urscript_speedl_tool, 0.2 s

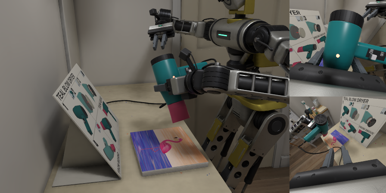R 54 136 1056, -18 57 -80, -93 15 32, 24. L 69 228 773, -49 30 82, 86 0 52, 77. Base. Camera 1248, -1 32 95, 100 4 0

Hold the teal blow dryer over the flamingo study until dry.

speedl(in_tool([0.000, 0.000, 0.000, 0.00, 0.00, 0.00]), a=5) # right
rq_move(199) # right
speedl(in_tool([0.000, 0.000, 0.000, 0.00, 0.00, 0.00]), a=5) # left
rq_move(101) # left
set_base([0.000, 0.000, 0.00])
